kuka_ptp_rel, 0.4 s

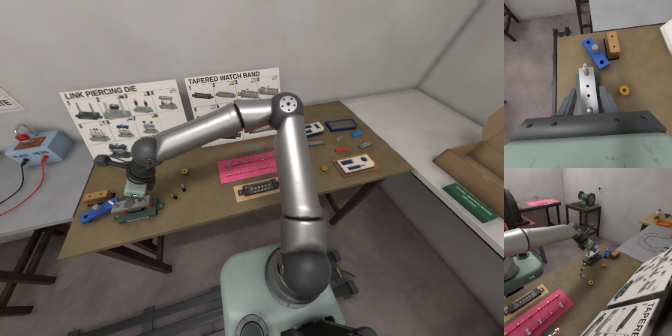R joints 13 59 91 114 -67 40 -170, 350 459 100, -1 63 -78, 100 1 0, 44. Torso joints 381. Base. Camera 6 133 585, 60 -14 -79, -23 -97 0

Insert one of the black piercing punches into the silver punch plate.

PTP_REL {A1 4.43, A2 -9.00, A3 3.11, A4 1.41, A5 4.02, A6 4.45, A7 13.33}
GRIP(21.4)
SET_torso({t1 -1.1})
